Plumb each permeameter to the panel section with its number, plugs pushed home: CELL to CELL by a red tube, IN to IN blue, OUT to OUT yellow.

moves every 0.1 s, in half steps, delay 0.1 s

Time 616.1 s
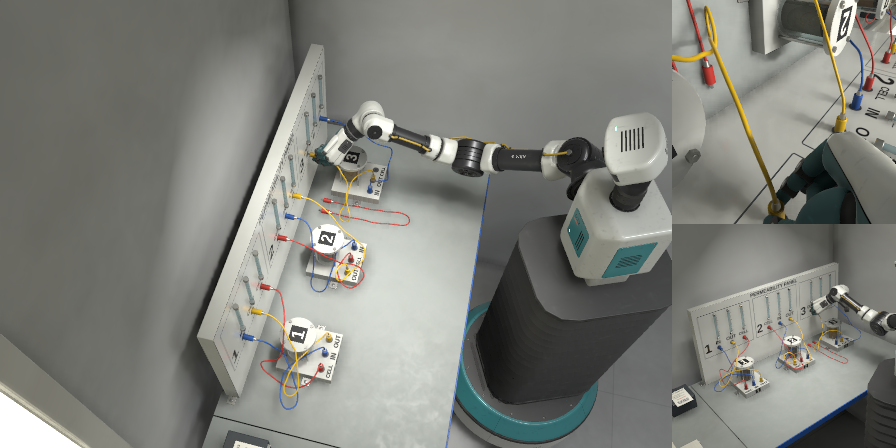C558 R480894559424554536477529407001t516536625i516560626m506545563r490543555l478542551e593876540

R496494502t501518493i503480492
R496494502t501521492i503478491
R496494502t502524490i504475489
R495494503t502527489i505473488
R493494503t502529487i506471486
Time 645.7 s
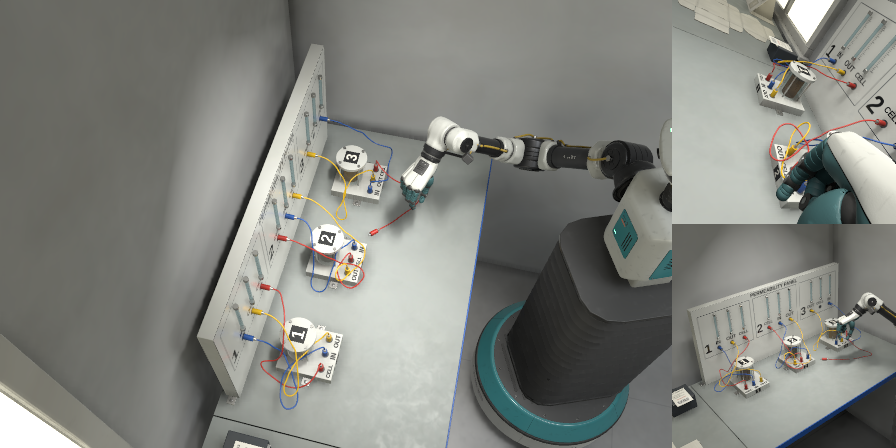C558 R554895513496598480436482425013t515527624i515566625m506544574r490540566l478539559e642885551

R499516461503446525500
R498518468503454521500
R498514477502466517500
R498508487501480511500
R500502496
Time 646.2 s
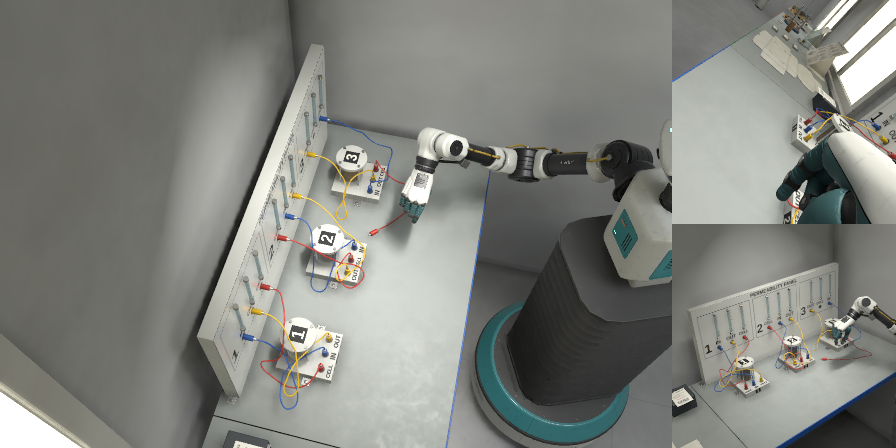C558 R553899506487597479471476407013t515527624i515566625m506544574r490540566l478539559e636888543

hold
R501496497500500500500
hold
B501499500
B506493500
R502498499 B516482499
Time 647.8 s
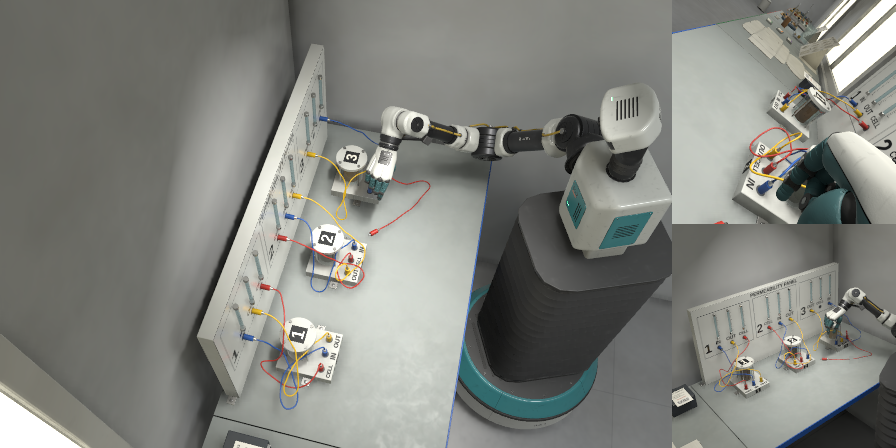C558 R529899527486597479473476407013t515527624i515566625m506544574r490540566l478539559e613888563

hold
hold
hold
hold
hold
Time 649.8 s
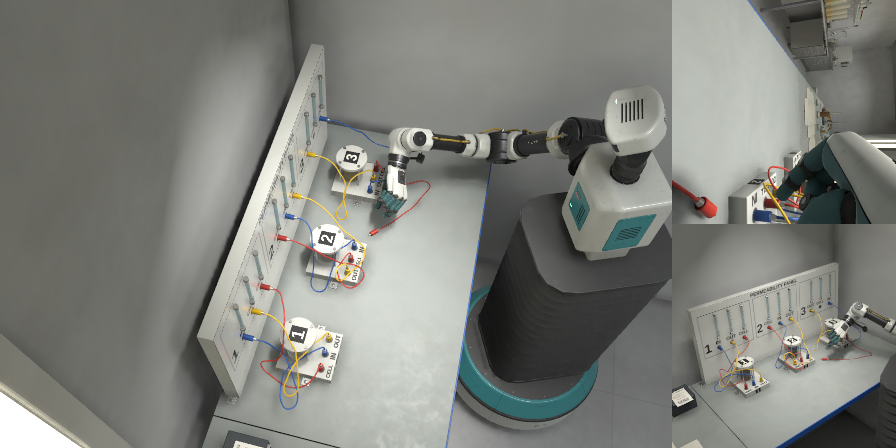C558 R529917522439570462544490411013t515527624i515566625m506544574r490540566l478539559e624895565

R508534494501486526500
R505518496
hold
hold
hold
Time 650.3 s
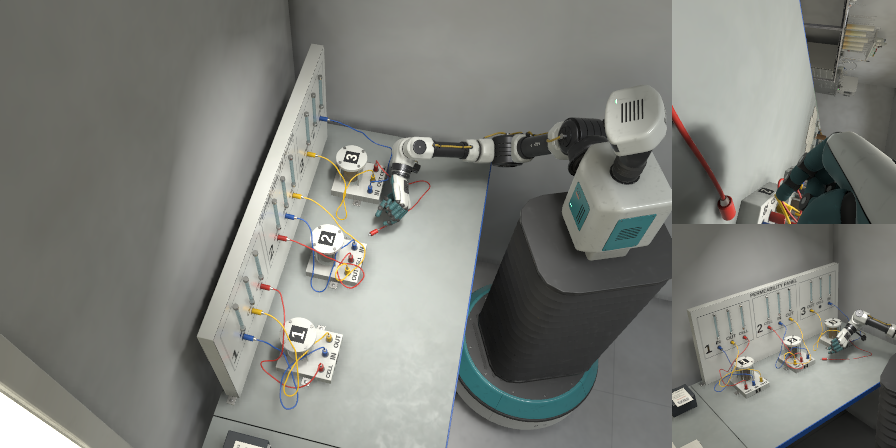C558 R530925521431557456554500416013t515527624i515566625m506544574r490540566l478539559e628897564

R498502496
R493512495501498502500
R486528489
R481538487500496500500
R482542486
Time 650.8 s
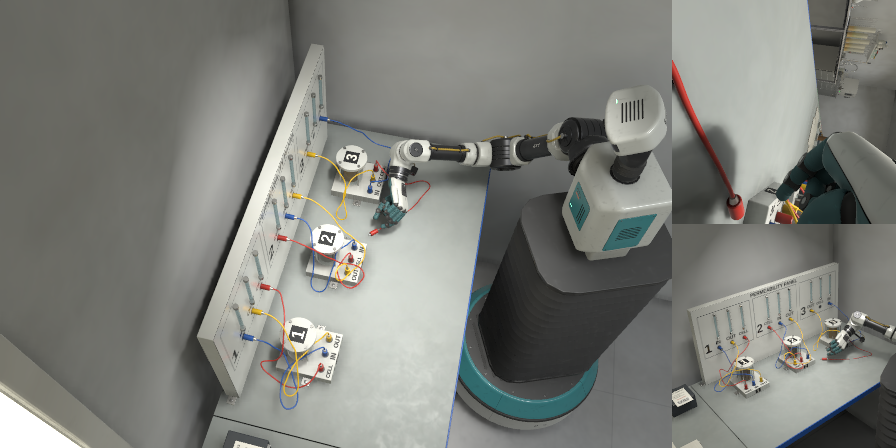C558 R528929520431557455554500416013t515527624i515566625m506544574r490540566l478539559e626898561

R489538490
R497532493
R499526498
R502518499
R502512499
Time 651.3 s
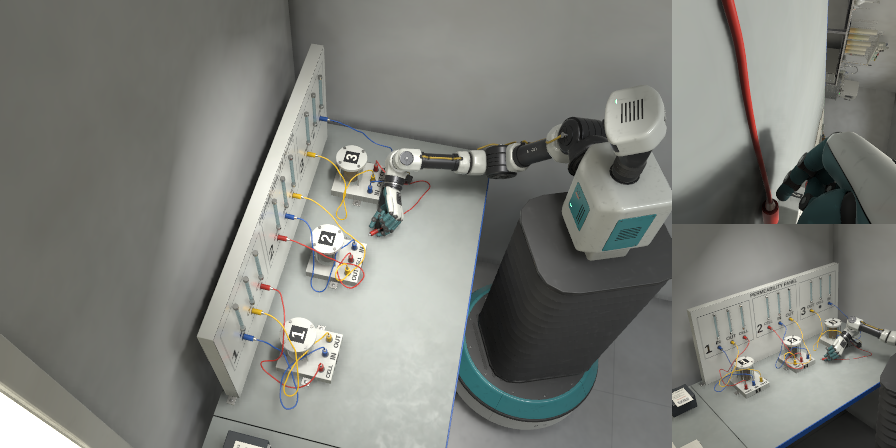C558 R526938518432557455555500417013t515527624i515566625m506544574r490540566l478539559e622899555

hold
hold
hold
Rt501506500i500496500
hold
hold
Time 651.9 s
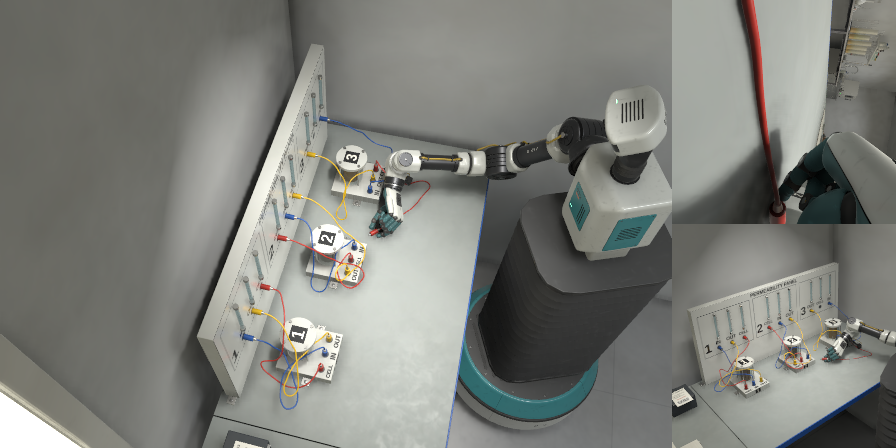C558 R526939518432557455555500417010t514529625i515565625m506544574r490540566l478539559e622899554

Rt501505500i501495500
Rt501505500
Ri501495500
Rt500501500
Rt501510496i502489496m500500499r500500499l501500499
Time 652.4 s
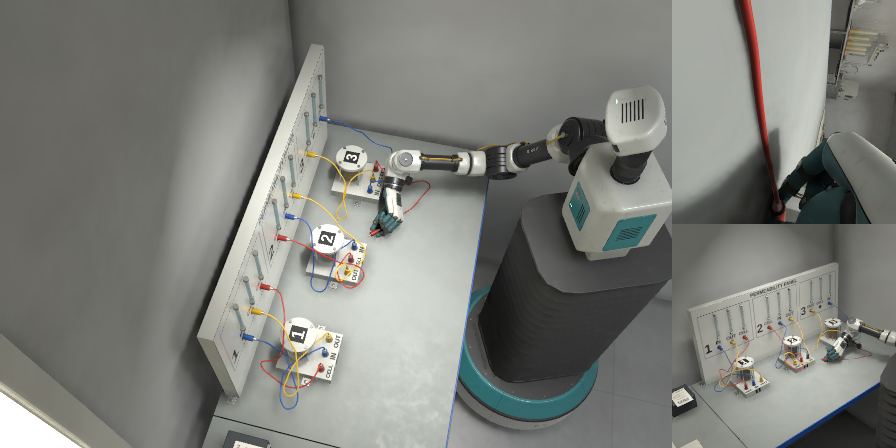C558 R526939518432557454555500417003t515535625i515562626m506544574r490540566l478539559e622899554

Rt502520492i503479492m500500497r500500497l501500497
Rt503528487i505472487
Rt503527488m500500497r500500497
Rm500500497r500500497l501500498
Rt504525489m500500497l501500498
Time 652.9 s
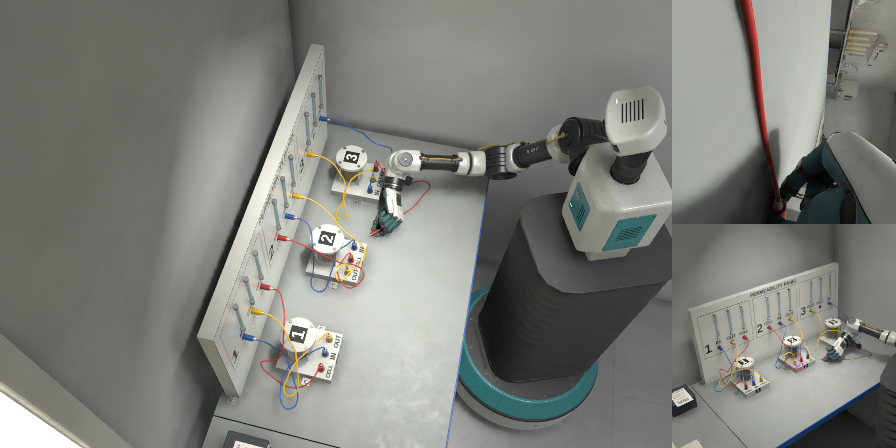C558 R526939518432557454555500417000t514537624i516561625m506544571r490540562l479539557e622899554

Rm500500497r500500497l500500498
Rm500500497l500500498
Rm500500497r500501497l500500498
hold
Rm500500497r500501498l500501498
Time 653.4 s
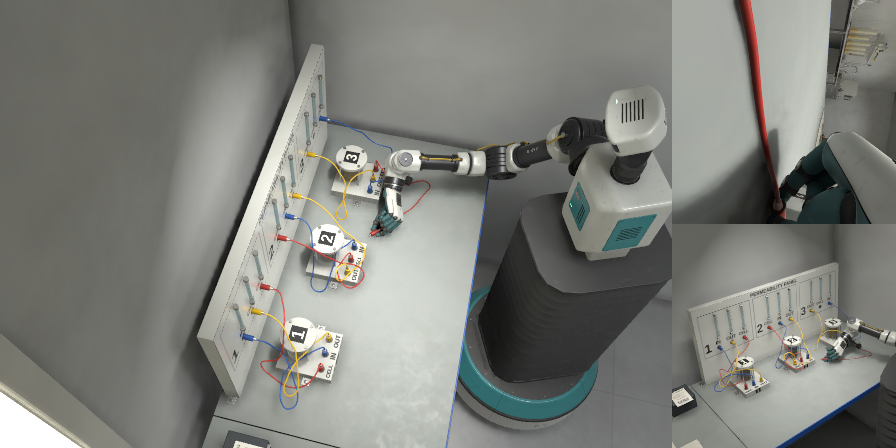C558 R526939518432557454555500417000t515537624i516561625m506544566r490541558l479540553e622899554

R503492501
R503480501
R501456502503500501500m500501499r499501499l500501499
R498432505503502501500t503518493i502479491m500501499
R492406515506506499500t503510497i501487496m500501499l500501499
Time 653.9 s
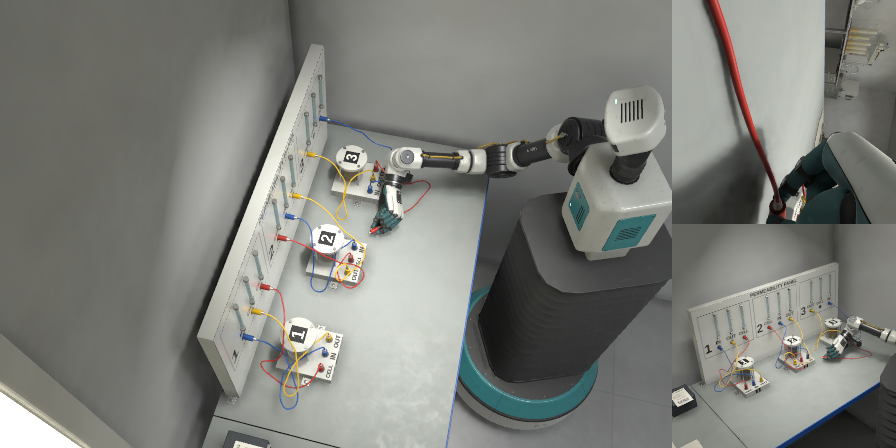C558 R526934518432557455555501417000t515537624i517561625m507545563r490542557l478541551e622899555

R487390524508510498500r500501499
R481376534511516499500
R477374540511518499500t501512496
R473374546513522498500
R470374552513524498500
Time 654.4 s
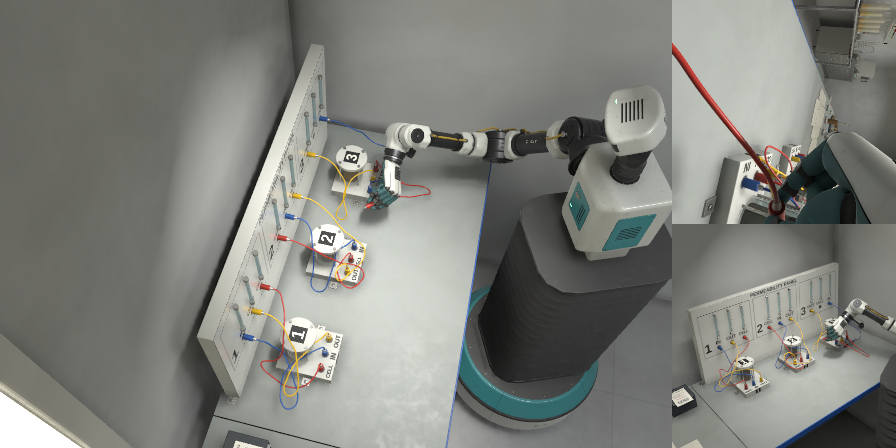C558 R521908526428561467546506411002t516536624i516560626m507545562r490543556l478542551e620893564

R467380556515528499500
R463388562516530501500
R459402571515534504500
R455416582516538506500
R449446591515544508500
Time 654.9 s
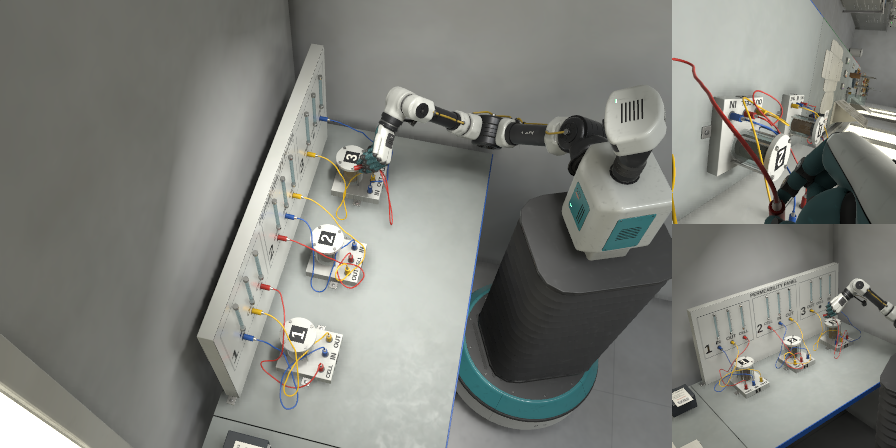C558 R512882543423564493523517404002t515536624i516560626m507545562r490543556l478542551e612882570

R447478597516548510500t502513496i502486495
R446520595513546514500t502516494i502483493
R448552590511544514500t502519493i503480492
R451576579511536513500t503522491i504478491
R455578564508530512500t503525490i505476490
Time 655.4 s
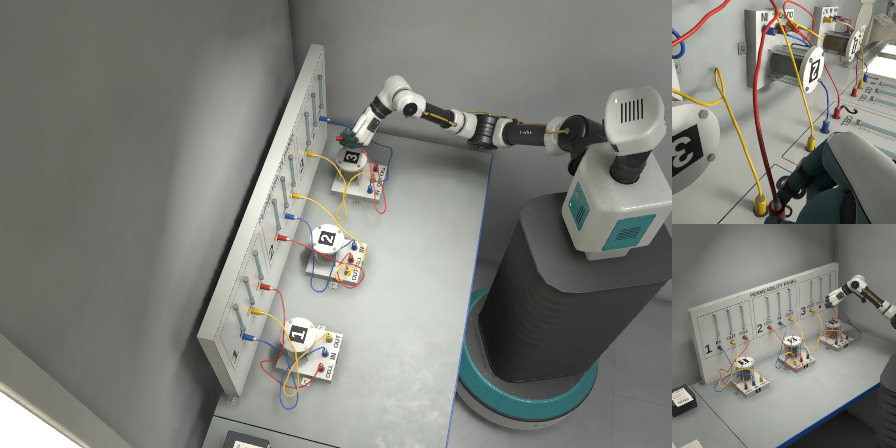C558 R499883567422556528485528405002t516536624i516560625m507545562r490543556l478542551e608880569

R455562544506518508500t503527488i505474488
R455540526503510507500
R462516514
R474506506
R489498501
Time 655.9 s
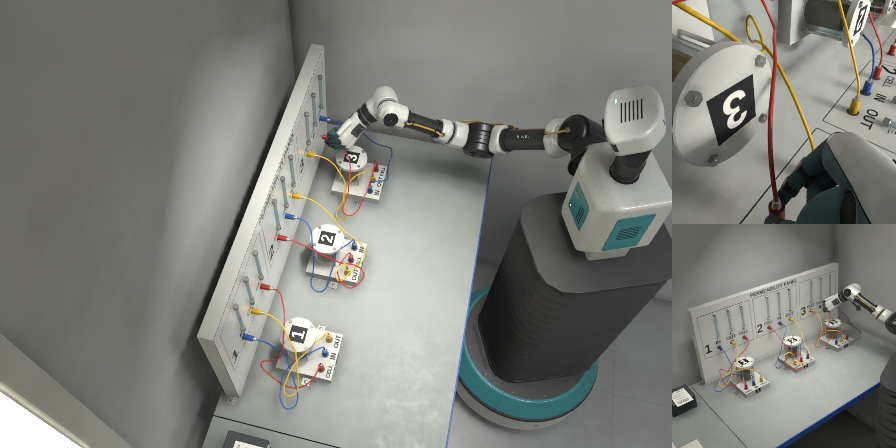C558 R488894576423551539473529408001t516537624i516560625m507545562r490543556l478542551e604882562

Rt501519493i503480492r500501500
Rt501511497i502488496
hold
R502496499t501512496
hold
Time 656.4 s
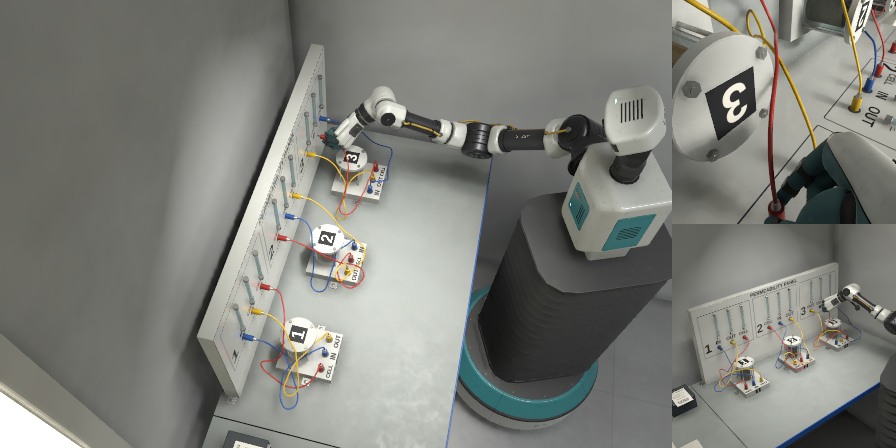C558 R487894576423551539473529408002t516535625i516560625m507545562r490543556l478542551e603881561

hold
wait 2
R496494500498498492500
R489492501498496486500
R485490501496496487500
R491494500
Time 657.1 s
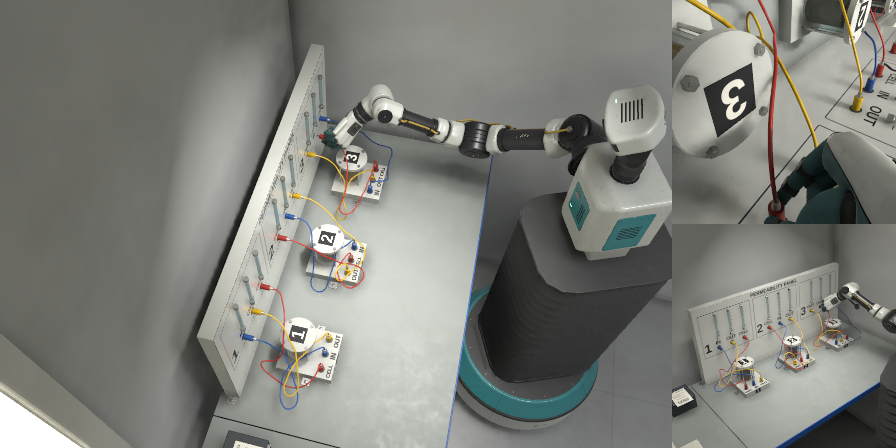C558 R486894577425554537476530408002t516535624i516560625m507545562r490543556l478542551e599878560

R496496500
R497494499t500513496
R498494501
R498494501t500514495i502486495
R498496501t501517494i503484494
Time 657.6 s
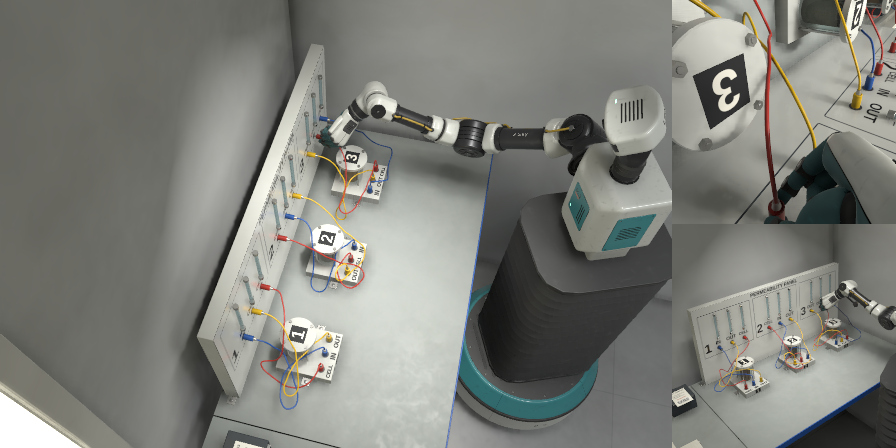C558 R484894577426557536477529407002t516536624i516560625m507545562r490543556l478542551e596875558

R496494500t501519492i503481492
R496494500t502522491i504478491
R496494500t502524490i503476490
R496496500t502526488i501473487
R495498498500500500500t504526488i495475487
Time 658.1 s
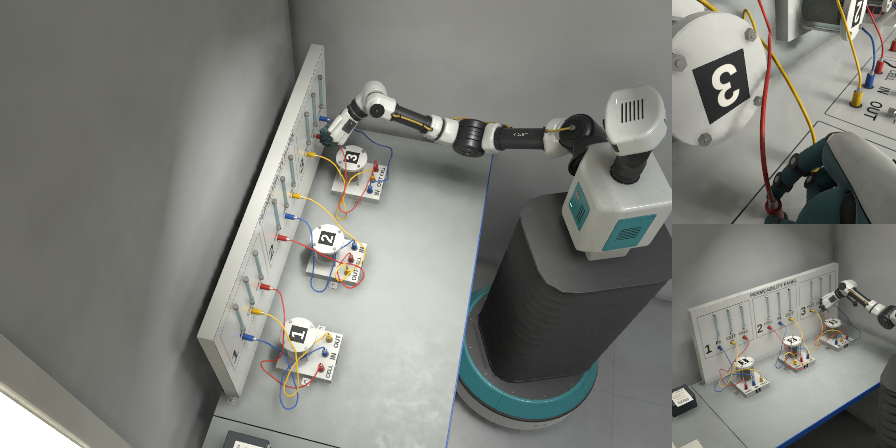C558 R483894578426557536477529407000t515537624i526558625m507545562r490543556l478542551e595874558

R492496497t506526489
R488494499t507526489
R489494501
R488494503t506527488i503475488
hold
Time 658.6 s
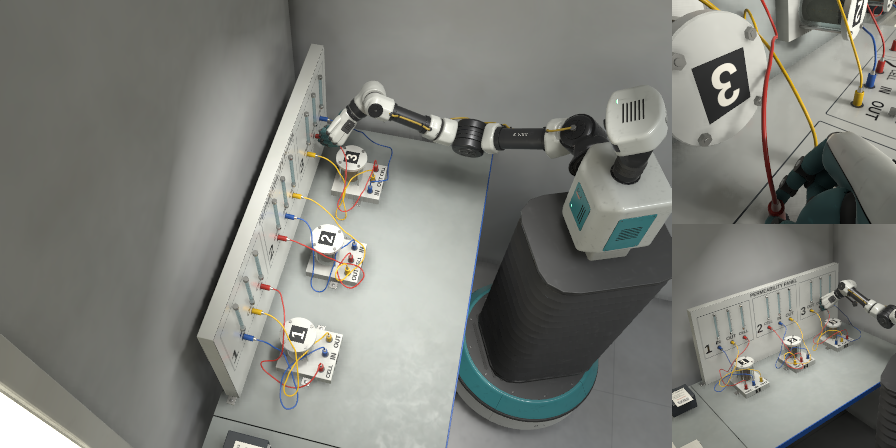C558 R483894577427558536477529407001t515536624i518559625m507545562r490543556l478542551e594873557

R488492503
hold
hold
R491494504
hold
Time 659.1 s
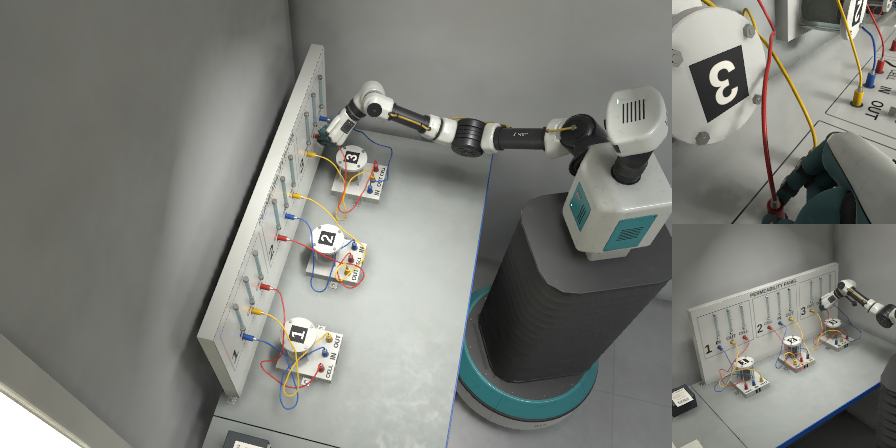C558 R482894577427558536478529407001t518536624i516559625m507545562r490543556l478542551e593872556

Rt501526489
R495494504t500514495i502487495
R499494503t499500500i500499500
R504496500503500505500t500498500i500502500
R511498499503498510500t500495500i500503500
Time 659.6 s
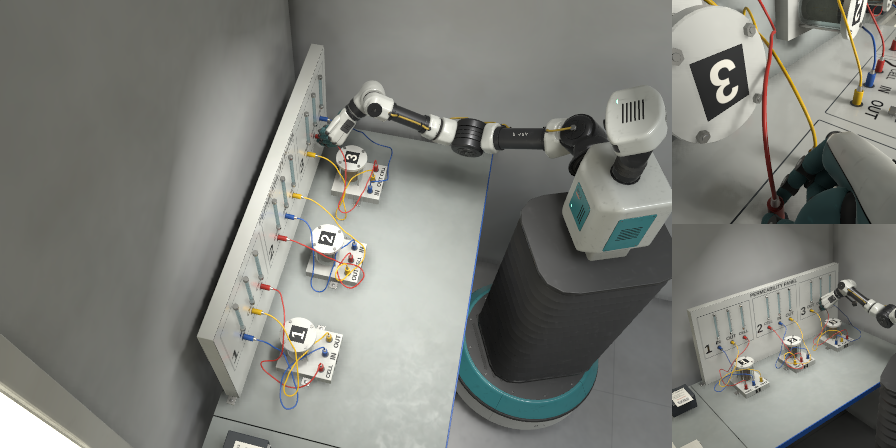C558 R482894578426557536477529407003t519536624i516561625m507545562r490543556l478542551e594872557

R520500495503494516500t499490500i500508500m500500502r500499502l500499501
R526498494504492522500t498490500i499509500m500498507r500500504l501498505
R527500491506490526500t498493500i499505500m500498507r500499504l500499504
R525500492507488528500t498498500i499500500m500499508r500498506l501498504
R519500493504490522500m500500505r500498505l501499504
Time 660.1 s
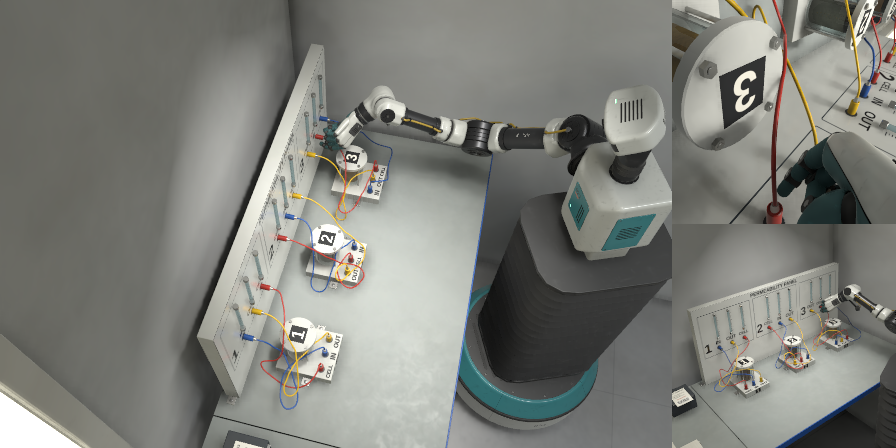C558 R486894577417544534478529407017t517525624i515570625m507543569r490542560l478540555e603880563

Rm500500503r500500503l501499504
Rt499500500m500500502r500500502
R501496497r500500502
Rl500500501
Rr500499501
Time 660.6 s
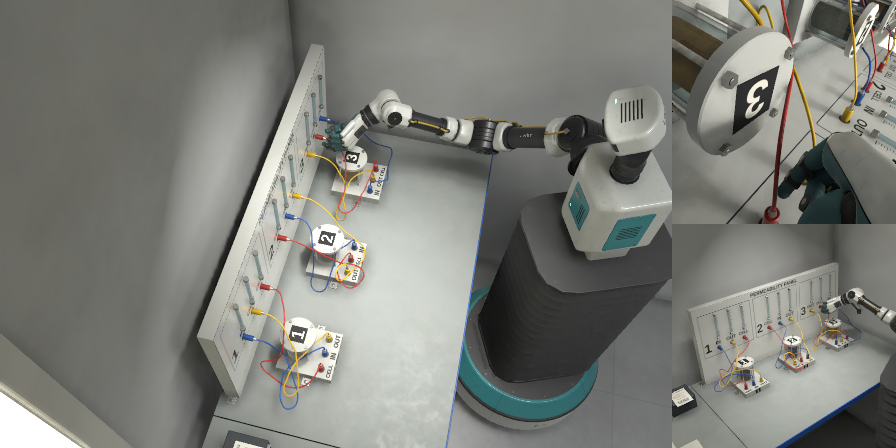C558 R487895576412537531479529407016t515525624i515569625m507543574r490541565l479539559e609883566

R503500496t500504499i500495499r500499500
R503502496t500503500i500495500r500499500
Rt500510500i501489500
Rt500509501
Ri500495500
Rt500503500i500498500
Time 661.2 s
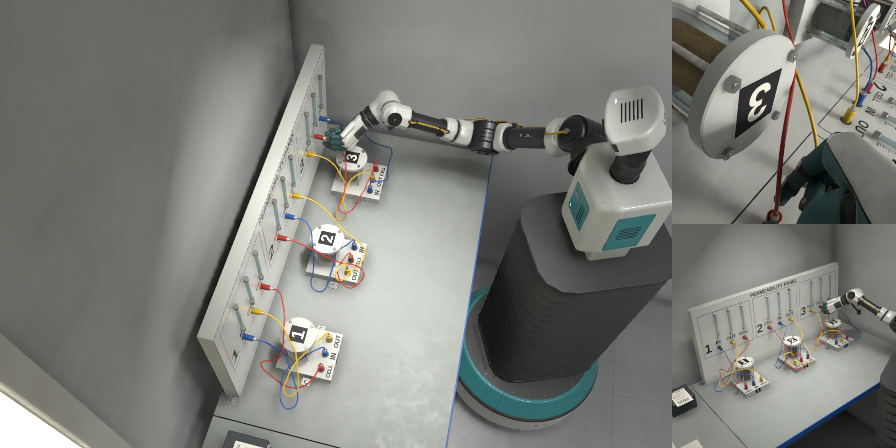C558 R487895576412537531479529407003t515533624i516559626m507543574r490540566l479539559e609883566

Ri500497499
R502494499t500506498i501492498m500500498r500501498l500501498
R498492501t500502499i500498499m499500500r500501500l500501500
R494490501t500506498i501495498m500500499r500500499l500500499
R492490502t500507498i501493498m500500497r500500497l501500497
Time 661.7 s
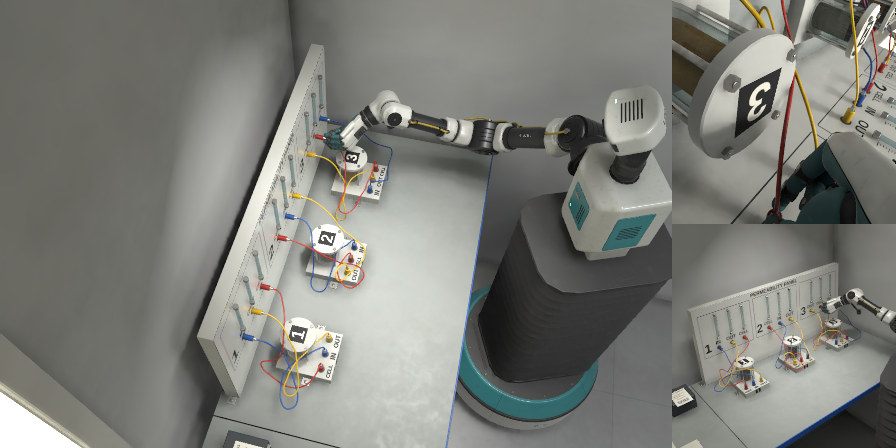C558 R487895576412537531479529407000t515537624i516555625m506543573r490541565l478539558e609883566

R492492502i501493498l501501497
R490492503t500507498m500500497r500500497
R486494502m500500497r500500497l500501498
R484494503m500500497l500500498
R482496504
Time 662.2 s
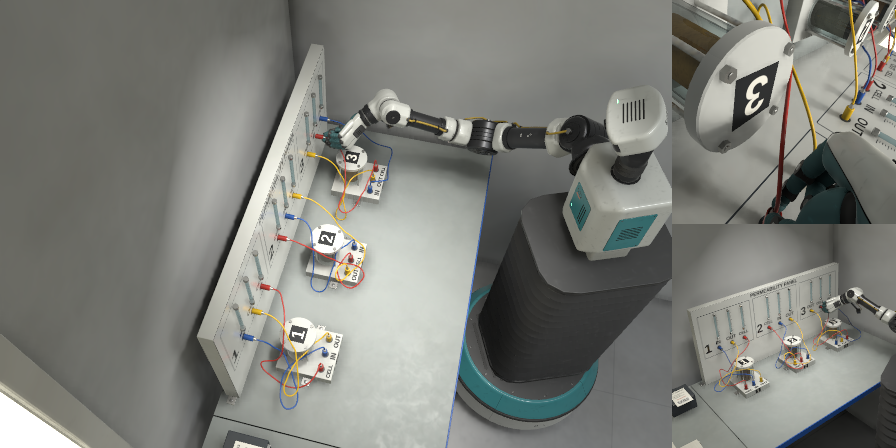C558 R486894576413537531479529407000t516538624i516555625m506544569r490541561l479540555e607882565

R478496506m500500497r500501497l500501498
R477496507
hold
Ri501495498m500501497r499501498l500501498
Rt498506498m500501498r499501499l500500499
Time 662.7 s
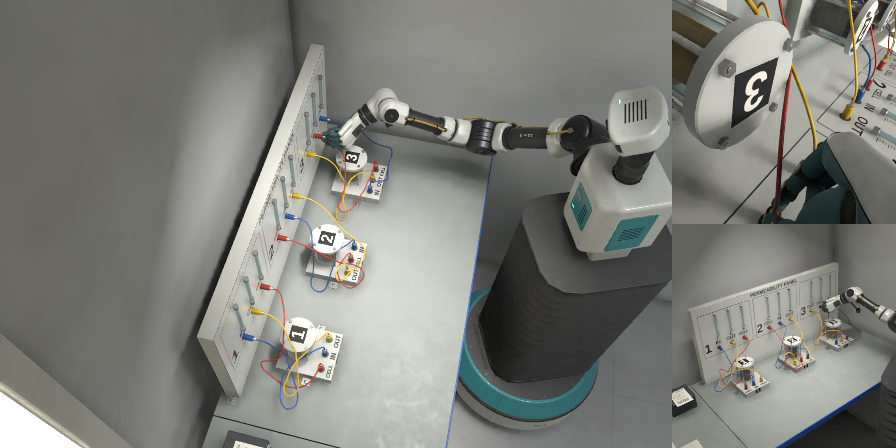C558 R486894577413538531480529406000t517537624i517554624m507544565r490541557l478541552e605881564

R484498503t499507498i501494498
Rt498505499i500495499m500500501
hold
Rt498504499i500495499m500500502r500500501l501499501
R488496503t498499500i500501500m500500502r500500503l500500502
R494496501t498491500i499508500m500500505r501497505l501498505
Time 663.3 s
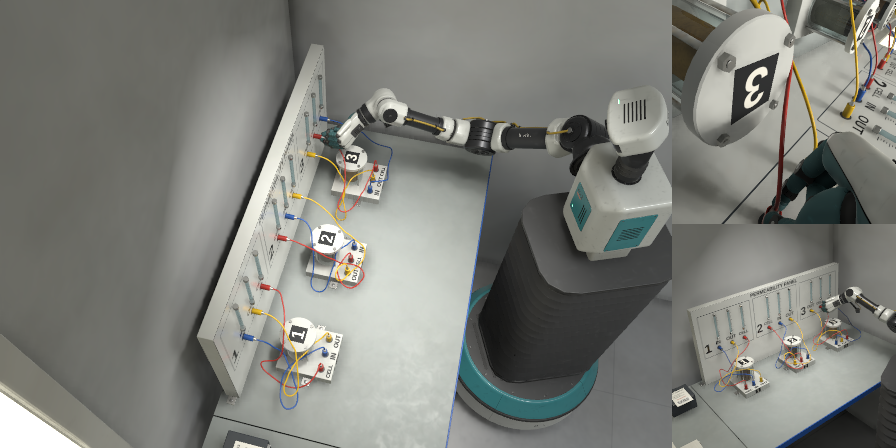C558 R485894577413538531480529406000t517538624i516556625m507545565r490542557l478541552e605881564

R502496499t498488501i499512501r500500505l500499503
R517492494t498488501i499512501r500499503l501498505
R542488486t499494500i499507500m500500502r500500502l500499504
R558480481t500498500i500502500m500500502r500500502l501499503
R554482483r500500502
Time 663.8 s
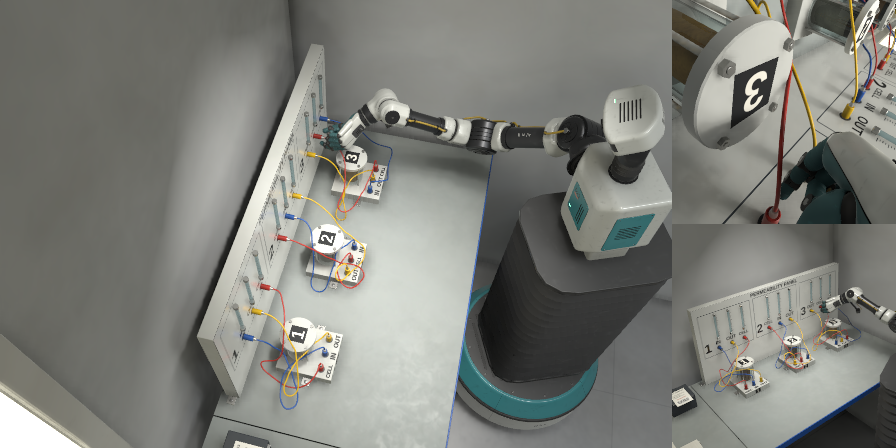C558 R487894576413537531479529407016t515526624i515568625m507545570r490540563l479539558e609883566

R538486486i500499500m499500502r500500502
Rr500500502
Rm500500502
R501496497r500500501
hold
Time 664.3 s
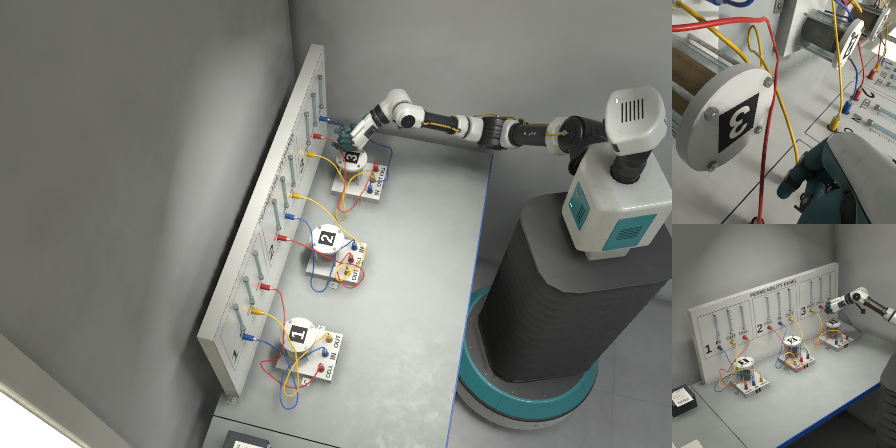C558 R495892574412537531479529407016t515526624i515568625m506544572r490540566l479539559e616885571

Rt500496500i500504500m500499501
R509488487499496498500t500484500i500515500
R516478468496492495500i500515500
R528464438489486490500
R541454409483478484500
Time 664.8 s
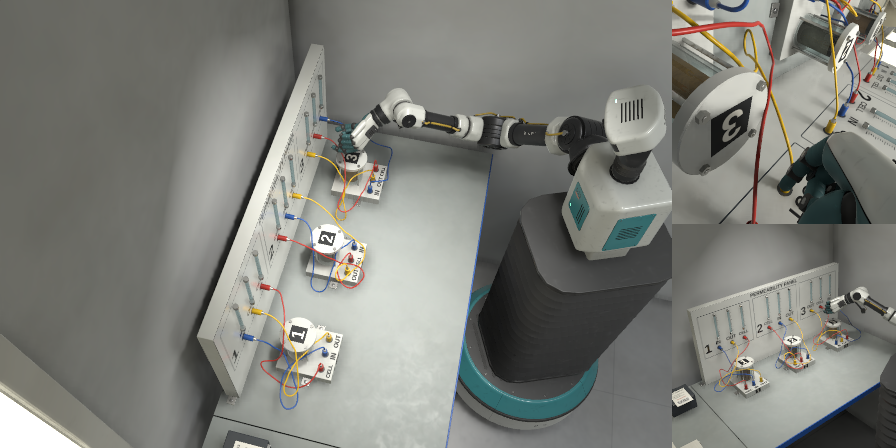C558 R496890571412538529481528406033t515514625i515580626m506543574r490540566l479539559e617884572

R554450392482474480500
R563454386483470479500
R573462385484468477500
R580470389486468476500
R588478393488468475500
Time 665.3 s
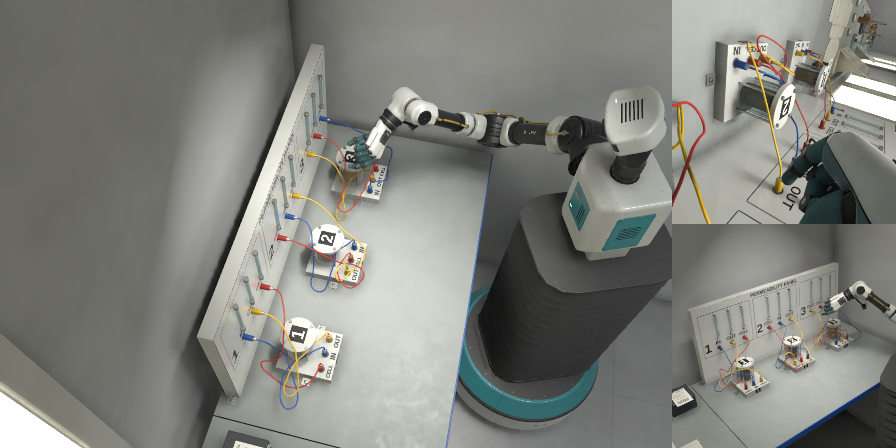C558 R508881547416554505505517401039t515510624i515584625m506543574r490540566l479539559e616883572

R594488399491466476500
R601498405492464475500
R606506411497464475500
R611516418499464474500
R615524425501464475500
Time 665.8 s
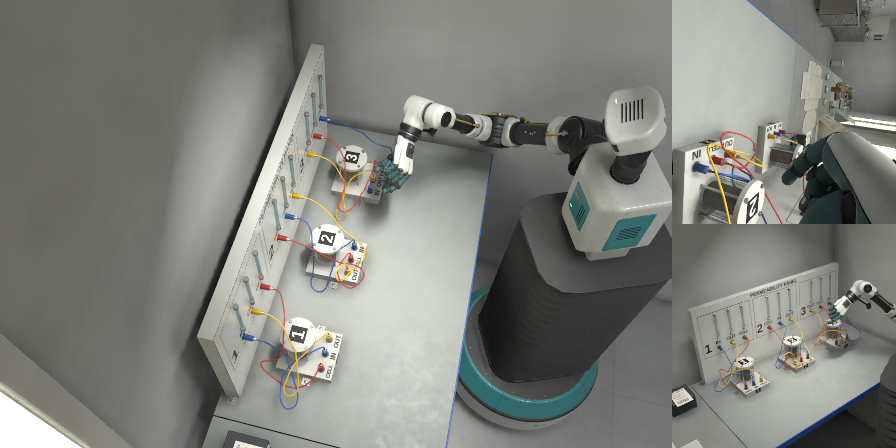C558 R531880523430569480533506406039t515510624i515584625m506543574r490540566l479539559e618885573

R613532435502466477500
R611538444506466480500
R593536458506472484500
R568530472506478488500
R539518484503488492500
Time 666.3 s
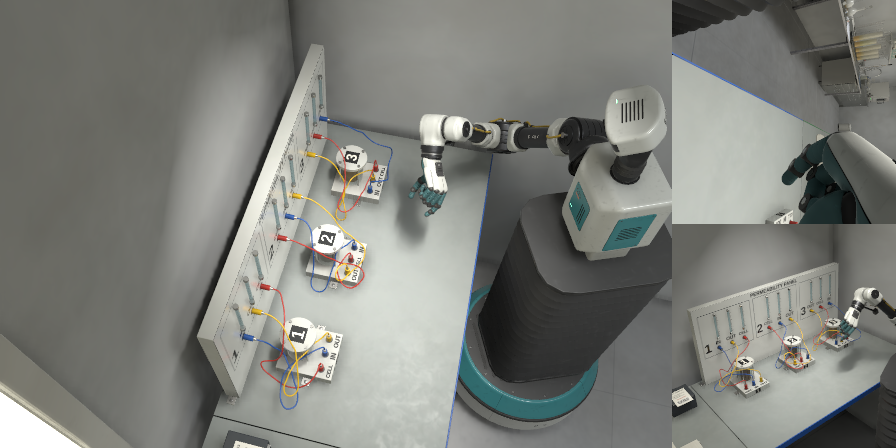C558 R557888508450580466558502418039t515510624i515584625m506543574r490540566l479539559e624890571

hold
R505498497
hold
hold
R501498497
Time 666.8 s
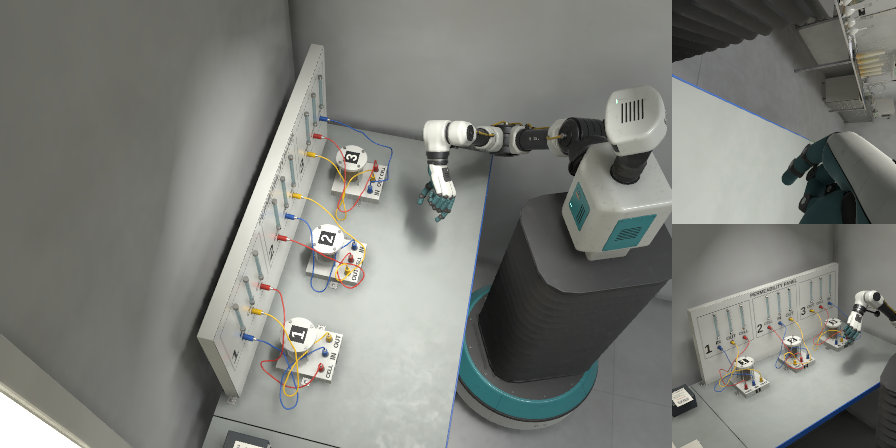C558 R562891506455582465562500421039t515510624i515584625m506543574r490540566l479539559e626892570

hold
hold
hold
hold
hold
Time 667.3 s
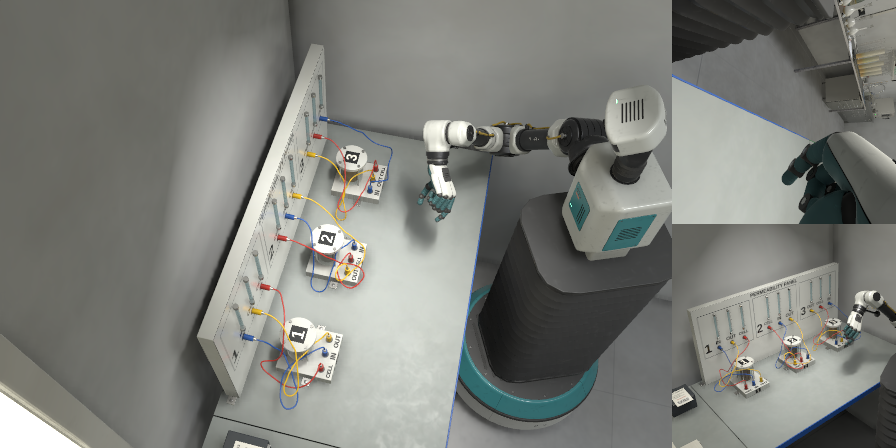C558 R562891506455582465562500421039t515510624i515584625m506543574r490540566l479539559e626892570

hold
hold
hold
hold
hold
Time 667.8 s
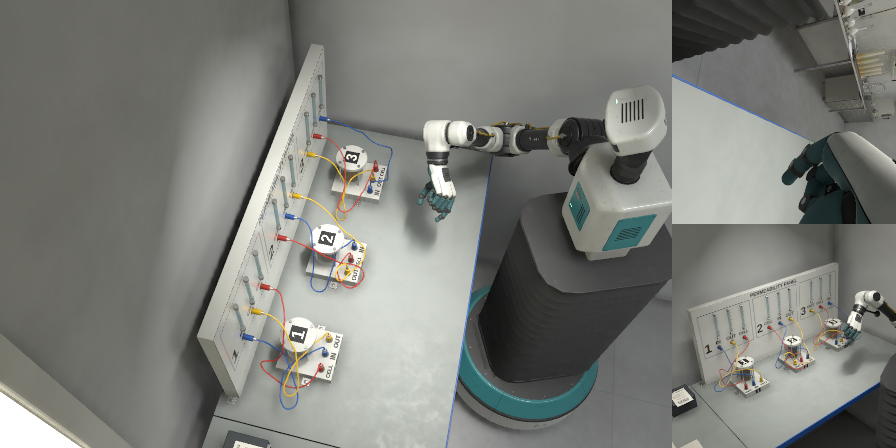C558 R562891506455582465562500421039t515510624i515584625m506543574r490540566l479539559e626892570

done
